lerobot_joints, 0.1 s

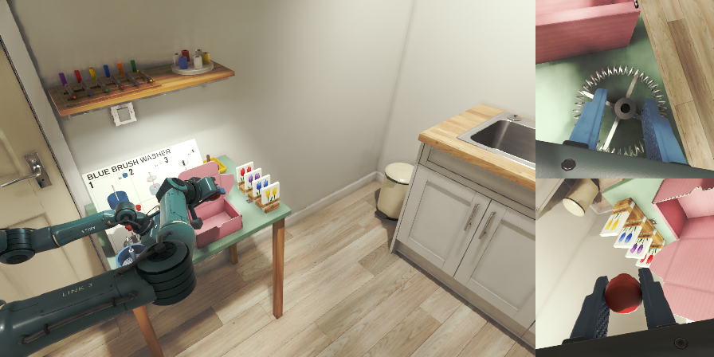R joints 91 29 -102 85 -139 48 -154, 680 -104 278, 80 13 -59, -53 63 -57, 28. L joints 32 7 -33 71 -148 61 -17, 582 40 41, 42 -39 -82, -68 -73 1, 35. Torso joints 483. Base. Camera 154 -716 900, 64 50 -58, 61 -79 -1
{"right_j1.pos": 90.8, "right_j2.pos": 29.1, "right_j3.pos": -101.5, "right_j4.pos": 84.7, "right_j5.pos": -139.3, "right_j6.pos": 48.4, "right_j7.pos": -154.3, "right_grip.pos": 26, "left_j1.pos": 31.9, "left_j2.pos": 7.5, "left_j3.pos": -33.4, "left_j4.pos": 71.0, "left_j5.pos": -147.6, "left_j6.pos": 61.2, "left_j7.pos": -16.6, "left_grip.pos": 32, "t1.pos": 482.6, "forward.pos": 0.0, "left.pos": 0.0, "turn_left.pos": 0.0}

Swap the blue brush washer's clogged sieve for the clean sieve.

{"right_j1.pos": 90.8, "right_j2.pos": 29.1, "right_j3.pos": -101.5, "right_j4.pos": 84.7, "right_j5.pos": -139.3, "right_j6.pos": 48.5, "right_j7.pos": -154.3, "right_grip.pos": 17, "left_j1.pos": 31.9, "left_j2.pos": 7.5, "left_j3.pos": -33.4, "left_j4.pos": 71.0, "left_j5.pos": -147.6, "left_j6.pos": 61.2, "left_j7.pos": -16.6, "left_grip.pos": 8, "t1.pos": 482.6, "forward.pos": -0.2, "left.pos": -0.1, "turn_left.pos": 0.0}
